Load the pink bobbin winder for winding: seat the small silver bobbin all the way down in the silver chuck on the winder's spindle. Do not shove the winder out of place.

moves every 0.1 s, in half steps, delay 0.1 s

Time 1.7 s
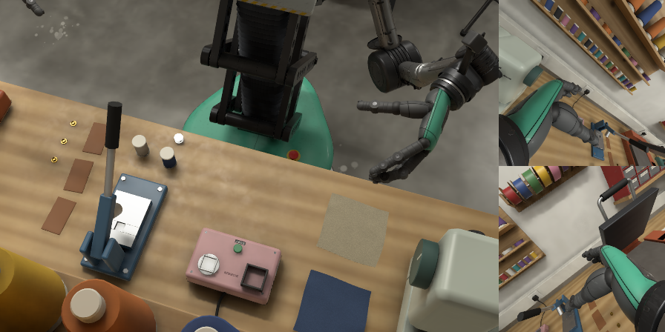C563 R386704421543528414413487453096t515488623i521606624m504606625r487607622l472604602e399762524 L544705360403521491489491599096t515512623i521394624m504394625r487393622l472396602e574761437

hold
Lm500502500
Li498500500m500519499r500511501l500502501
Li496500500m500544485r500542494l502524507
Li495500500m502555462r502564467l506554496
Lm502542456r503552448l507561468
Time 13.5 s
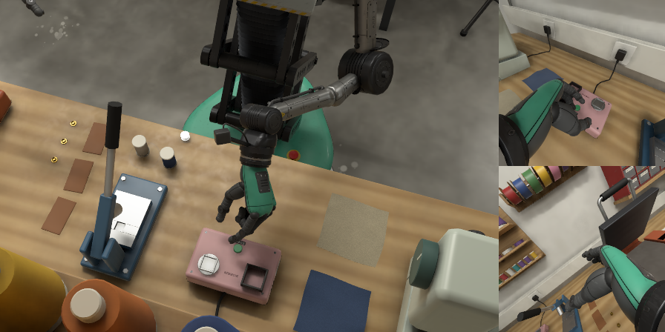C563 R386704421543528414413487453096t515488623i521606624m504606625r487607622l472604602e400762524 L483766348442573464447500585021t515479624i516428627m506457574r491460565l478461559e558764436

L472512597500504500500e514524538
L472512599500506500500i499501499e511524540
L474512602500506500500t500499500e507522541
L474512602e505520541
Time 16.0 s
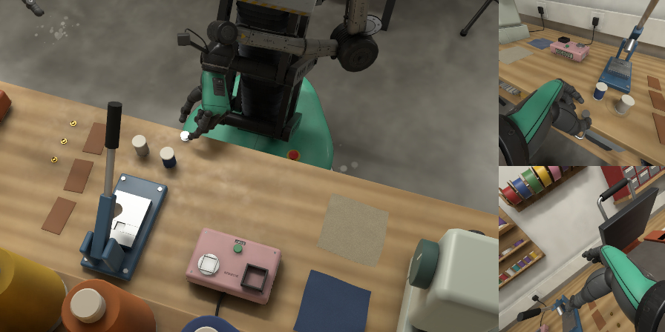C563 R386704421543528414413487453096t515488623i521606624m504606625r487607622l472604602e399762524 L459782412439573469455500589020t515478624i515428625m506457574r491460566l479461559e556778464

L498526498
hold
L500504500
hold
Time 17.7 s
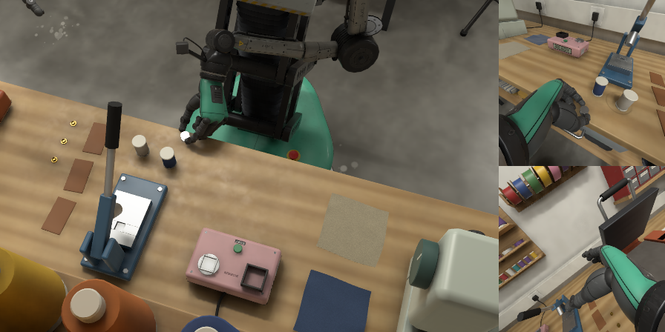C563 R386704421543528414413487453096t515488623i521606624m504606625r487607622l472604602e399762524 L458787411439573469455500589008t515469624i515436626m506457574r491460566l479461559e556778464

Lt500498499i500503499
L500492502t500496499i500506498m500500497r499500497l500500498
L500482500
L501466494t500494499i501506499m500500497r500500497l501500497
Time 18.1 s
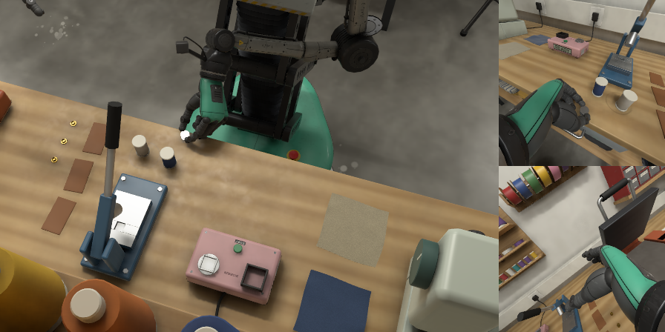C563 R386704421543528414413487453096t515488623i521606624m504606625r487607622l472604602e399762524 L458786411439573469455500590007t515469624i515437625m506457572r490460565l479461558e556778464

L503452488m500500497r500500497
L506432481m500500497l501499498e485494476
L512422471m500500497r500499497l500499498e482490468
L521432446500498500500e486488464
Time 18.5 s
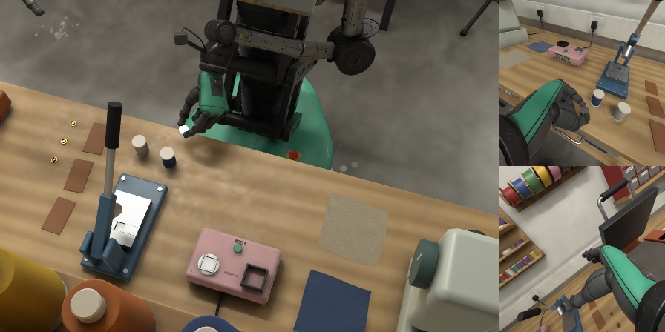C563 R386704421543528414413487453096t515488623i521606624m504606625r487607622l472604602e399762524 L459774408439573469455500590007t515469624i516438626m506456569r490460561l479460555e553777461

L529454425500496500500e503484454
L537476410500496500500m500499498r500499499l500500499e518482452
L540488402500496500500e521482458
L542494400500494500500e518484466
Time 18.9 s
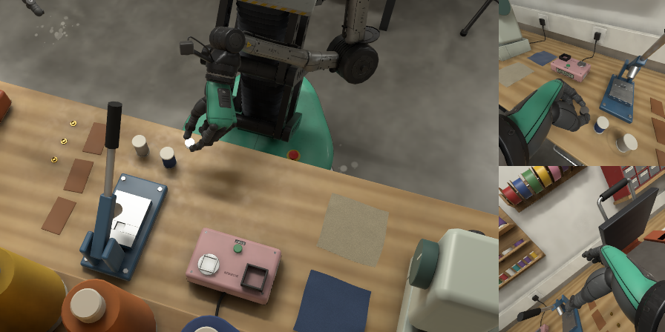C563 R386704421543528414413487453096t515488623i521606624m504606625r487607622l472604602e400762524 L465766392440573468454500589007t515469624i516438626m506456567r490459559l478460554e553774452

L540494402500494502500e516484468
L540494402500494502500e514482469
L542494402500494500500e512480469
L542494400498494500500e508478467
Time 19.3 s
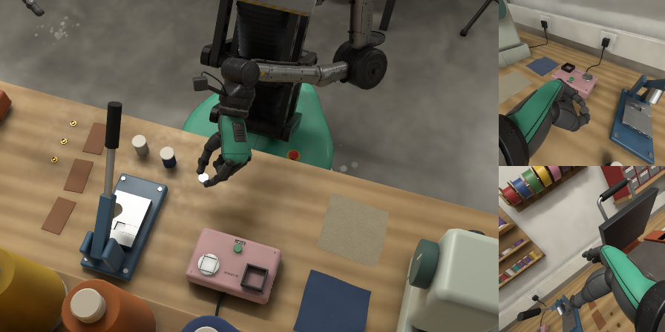C563 R386704421543528414413487453096t515488623i521606624m504606625r487607622l472604602e399762524 L473765371441573466450500587007t515469624i516438626m506455566r490458559l478460554e557771445

L542496402498494500500e506480466
L539496408500494500500e502478468
L537496414500494500500e500478470
L531496429e499480474
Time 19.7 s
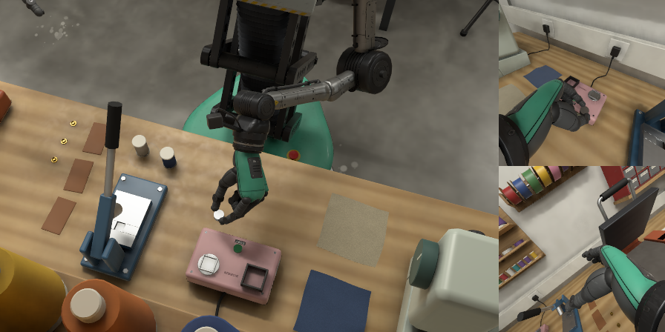C563 R386704421542528414413487453096t515488623i521606624m504606625r487607622l472604602e399762524 L481765351442573464447500585007t515469624i516438626m506455566r490458559l478460554e558766438

L525498445498496500500e498484480
L515496461
L509498479
L503498490
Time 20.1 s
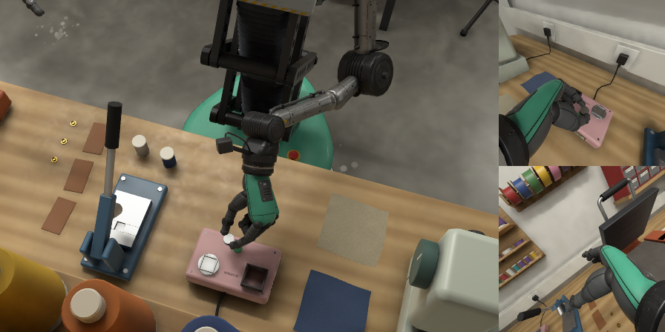C563 R386704421543528414413487453096t515488623i521606624m504606625r487607622l472604602e400762524 L485765341443573463446500584007t515469624i516438626m506455566r490458559l478460554e558762434

hold
L500500500
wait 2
L493502495
L483508488t502494498
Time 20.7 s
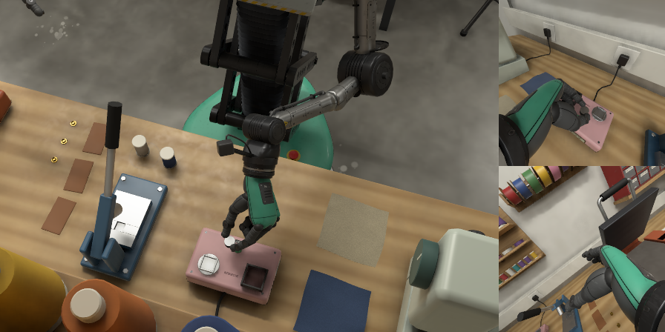C563 R386704421543528414413487453096t515488623i521606624m504606625r487607622l472604602e400762524 L486765340443573462445501584007t515469624i516438626m506455566r490458559l478460554e557762433

L468514478
L457522471
L457528471
L467530476
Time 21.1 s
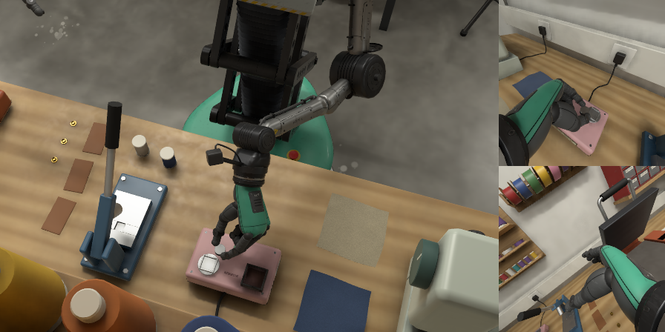C563 R386704421542528414413487453096t515488623i521606624m504606625r487607622l472604602e400762524 L480768336443573463446500584007t516468624i516437626m506455566r490458559l478460554e552760431

L482526486
L493520495
L500512500
Lt500495499
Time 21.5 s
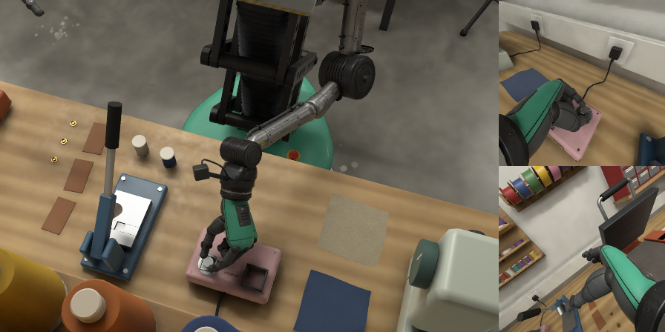C563 R386704421543528414413487453096t515488623i521606624m504606625r487607622l472604602e400762524 L475773332443573463446500584007t516468624i516437626m506455566r490458559l478460554e547759430

hold
Lt498496499
Lt498498499i500503499m500500501
Lt500499500i500501500m500500501
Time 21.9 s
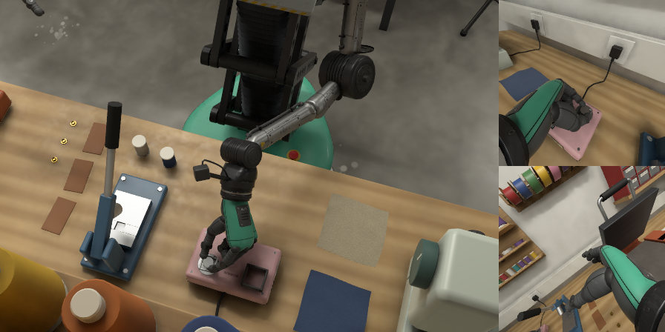C563 R386704421543528414413487453096t515488623i521606624m504606625r487607622l472604602e400762524 L475773332443573463446501584007t517468624i516437626m506455566r490458559l478460554e547760431

Lt500501500i500499500m500500499
Lt500501500m500500499
Lt500502500i500498500
L500500498t500502500i500497500
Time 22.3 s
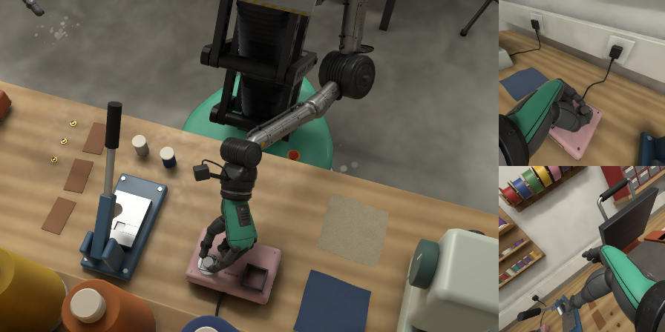C563 R386704421543528414413487453096t515488623i521606624m504606625r487607622l472604602e400762525 L475774332443573463446500584009t517470624i516437626m506455566r490458559l478460554e547760431

Lt500506500i500492500m500500502r500500501l500500501
Lt499507500i499489500m500499503r500501503l500501502
Lt499505500i499488500m500499504r500501505l501502503
Lt499502500i499494500m500501505r500501505l501502503
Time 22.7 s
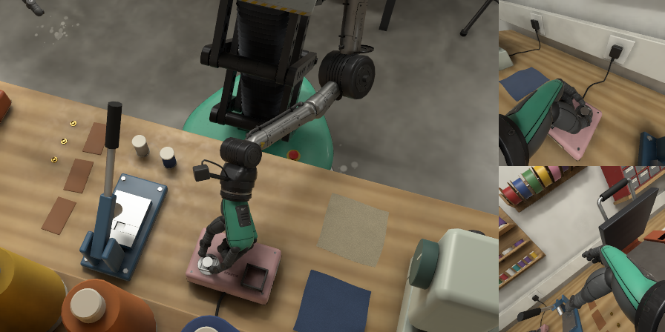C563 R386704421543528414413487453096t515488623i521606624m504606625r487607622l472604602e400762524 L475774332443573463446501584017t517475624i516432625m506455567r490459560l478460555e547760431

Li500501500m500501504r500501503
Li500503500m500501504r500500502l500500502
L500496500i500503500
L500490500
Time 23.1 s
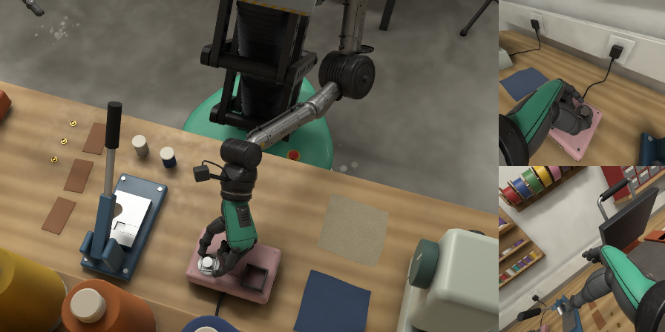C563 R386704421543528414413487453096t515488623i521606624m504606625r487607622l472604602e400762524 L475774332443573463446500584021t516477624i515427625m506456572r490460565l479462558e547760431

L500484502l500499501
L502470504
L509458507e509492489
L524446515e523494493
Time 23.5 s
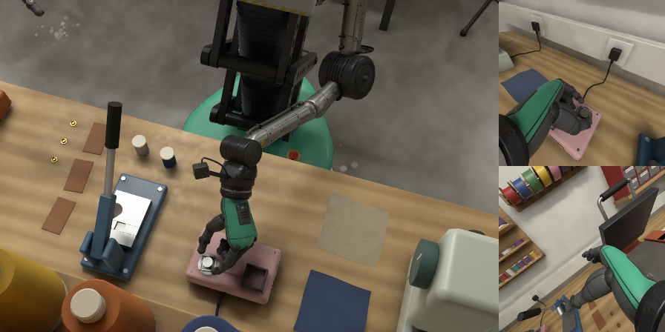C563 R386704421543528414413487453096t515488623i521606624m504606625r487607622l472604602e400762524 L475770332443573463446500584020t516477624i515428625m506456574r490460566l479461559e547759430

L537442525e532500498
L545438532
L547440532502500500500
L539448525
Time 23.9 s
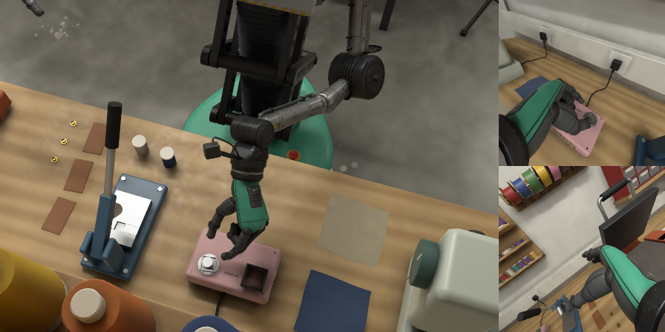C563 R386704421543528414413487453096t515488623i521606624m504606625r487607622l472604602e399762524 L482758337443573462445501584020t516477624i515428625m506456574r490460566l479461559e553759429

L530460520
L520474515
L513482510
hold
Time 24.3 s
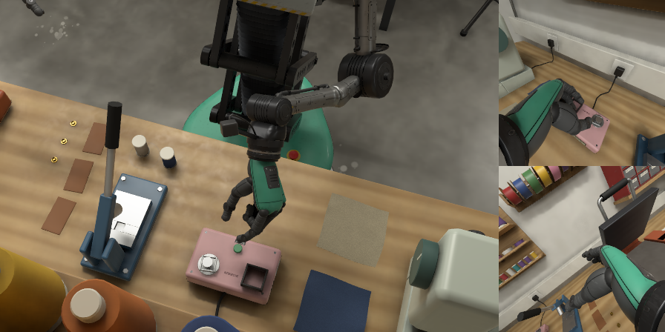C563 R386704421543528414413487453096t515488623i521606624m504606625r487607622l472604602e399762524 L488750341443573463445500584020t516477624i515428625m506456574r490460566l479461559e557759430

hold
hold
hold
hold
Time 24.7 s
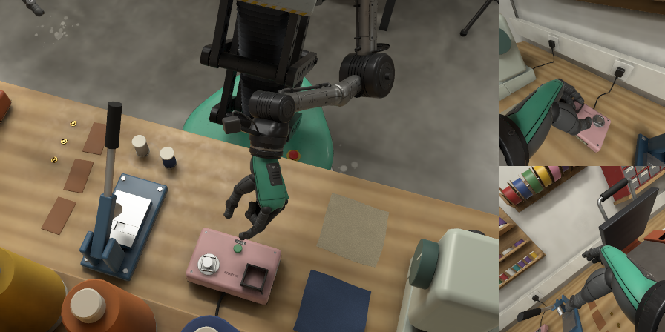C563 R386704421543528414413487453096t515488623i521606624m504606625r487607622l472604602e399762524 L489749342443573463445500584020t516477624i515428625m506456574r490460566l479461559e557759429

hold
hold
hold
hold
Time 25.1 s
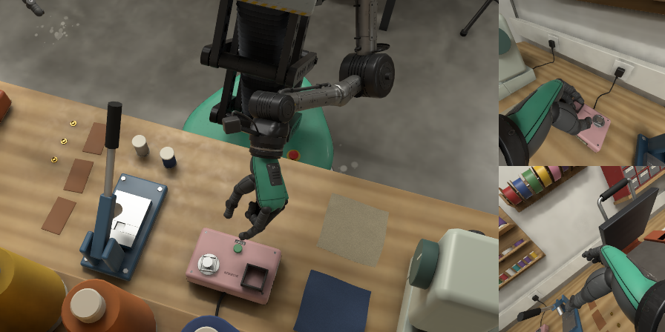C563 R386704421543528414413487453096t515488623i521606624m504606625r487607622l472604602e399762524 L489749342443573463445500584020t516477624i515428625m506456574r490460566l479461559e557759429

hold
hold
hold
hold
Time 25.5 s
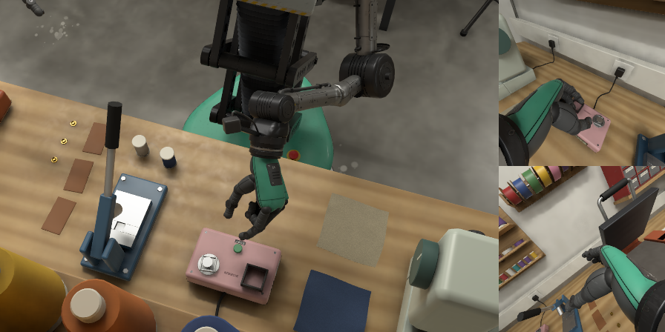C563 R386704421543528414413487453096t515488623i521606624m504606625r487607622l472604602e399762524 L489749342443573463445500584020t516477624i515428625m506456574r490460566l479461559e557759429

done
